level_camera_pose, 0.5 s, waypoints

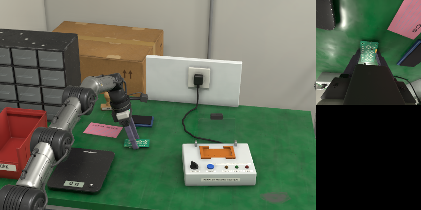R -75 1002 1541, 30 95 -1, 4 0 100, 47. Camera 1016, 0 49 87, 100 0 0
R481750635530595499504500600047

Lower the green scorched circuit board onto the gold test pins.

R489738626530595499503500600043
